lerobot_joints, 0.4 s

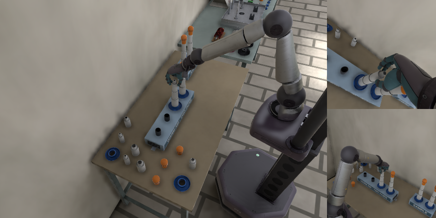R joints -13 26 5 100 -16 15 16, 593 174 1008, 4 -1 -100, 96 27 4, 31, tips 14 22 124, 25 68 125, 5 68 126, -10 42 57, -22 41 51. Torso joints 686. Base. Camera 15 886 1884, 44 -47 -77, -77 -64 -6
{"j1.pos": -13.0, "j2.pos": 26.0, "j3.pos": 5.5, "j4.pos": 99.9, "j5.pos": -16.3, "j6.pos": 15.5, "j7.pos": 15.6, "grip.pos": 32, "thumb_x.pos": 14.1, "thumb_y.pos": 22.4, "thumb_z.pos": 124.2, "index_x.pos": 24.9, "index_y.pos": 68.2, "index_z.pos": 125.3, "middle_x.pos": 4.5, "middle_y.pos": 68.1, "middle_z.pos": 125.9, "ring_x.pos": -10.4, "ring_y.pos": 41.8, "ring_z.pos": 56.7, "little_x.pos": -22.4, "little_y.pos": 41.1, "little_z.pos": 51.1, "t1.pos": 685.8, "forward.pos": 0.0, "left.pos": 0.0, "turn_left.pos": 0.0}

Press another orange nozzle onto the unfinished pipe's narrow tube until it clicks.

{"j1.pos": -18.7, "j2.pos": 26.5, "j3.pos": 7.3, "j4.pos": 98.9, "j5.pos": -17.2, "j6.pos": 16.9, "j7.pos": 16.2, "grip.pos": 64, "thumb_x.pos": 15.0, "thumb_y.pos": 8.5, "thumb_z.pos": 124.4, "index_x.pos": 24.5, "index_y.pos": 85.0, "index_z.pos": 125.3, "middle_x.pos": 5.9, "middle_y.pos": 84.5, "middle_z.pos": 125.2, "ring_x.pos": -10.3, "ring_y.pos": 40.2, "ring_z.pos": 61.7, "little_x.pos": -21.5, "little_y.pos": 39.5, "little_z.pos": 58.2, "t1.pos": 685.8, "forward.pos": 0.0, "left.pos": 0.0, "turn_left.pos": 0.0}
